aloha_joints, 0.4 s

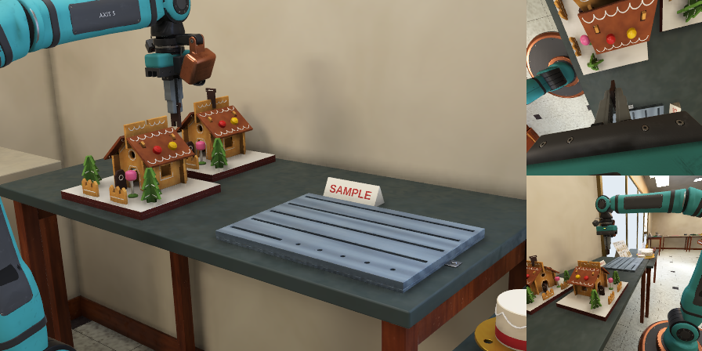R joints -18 -15 102 -1 93 94, 473 135 223, 0 -1 -100, 97 24 0, 7. Camera -232 -1210 474, 55 79 -27, 81 -58 -4
[-0.321, -0.265, 1.775, -0.009, 1.630, 1.645, 0.06]

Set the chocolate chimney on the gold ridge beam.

[-0.528, -0.186, 1.666, 0.000, 1.660, 1.853, 0.07]
